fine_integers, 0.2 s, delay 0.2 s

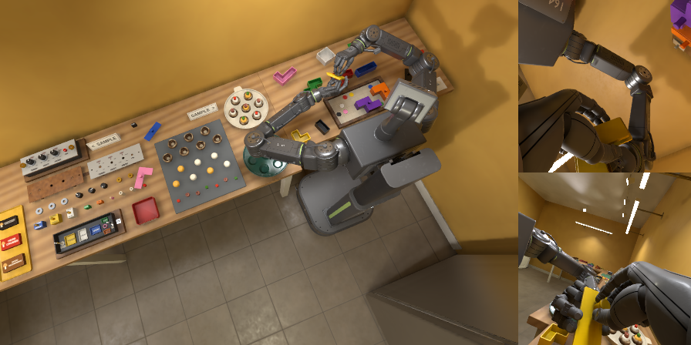R 408 -23 1091, -47 53 -71, 4 81 59, 7, tips 12 30 104, 18 49 104, 2 49 106, -7 27 56, -16 28 53. L 401 -28 1064, 58 -78 23, 81 54 -23, 33, tips 11 -18 106, 17 -64 106, 3 -64 106, -7 -28 56, -16 -28 52. Base. Camera -194 542 2175, 28 -6 -96, -37 -93 -5
40842,-2304,109125,1584,-25305,-8359,689,1171,2963,10442,1799,4879,10430,236,4945,10550,-744,2728,5630,-1646,2800,5281,40126,-2843,106428,4801,13230,-9762,3348,1139,-1761,10553,1699,-6379,10601,345,-6360,10614,-728,-2782,5625,-1640,-2833,5227,0,0,0

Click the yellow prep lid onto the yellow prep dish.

40858,-2296,109153,1585,-25306,-8362,0,1279,3856,10148,1776,4431,10273,267,4623,10404,-761,2725,5635,-1586,2813,5277,40113,-2845,106415,4811,13232,-9757,4892,1403,-345,10481,1700,-7421,10601,348,-7128,10536,-733,-2704,5703,-1567,-2821,5275,3,2,1
